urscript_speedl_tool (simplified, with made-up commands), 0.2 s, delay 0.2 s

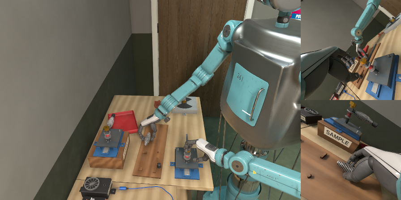R -41 798 895, -5 97 -23, -98 0 18, 31, tips 15 24 125, 24 70 125, 7 70 125. L 149 701 677, -50 80 32, 53 58 -62, 32, tips 16 -23 124, 24 -71 125, 6 -71 125. Base. Camera 825, -2 53 85, 100 3 0

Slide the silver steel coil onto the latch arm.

right: speedl(in_tool([0.000, 0.000, 0.000, 0.00, 0.00, 0.00]), a=5)
right: rq_move(203)
right: set_thumb([0.000, -0.003, 0.000])
right: set_index([0.000, -0.005, 0.000])
right: set_middle([0.000, -0.011, 0.000])
left: speedl(in_tool([0.000, 0.000, 0.000, 0.00, 0.00, 0.00]), a=5)
left: rq_move(170)
left: set_thumb([0.000, 0.000, 0.000])
left: set_index([0.000, 0.000, 0.000])
left: set_middle([0.000, 0.000, 0.000])
set_base([0.000, 0.000, 0.00])
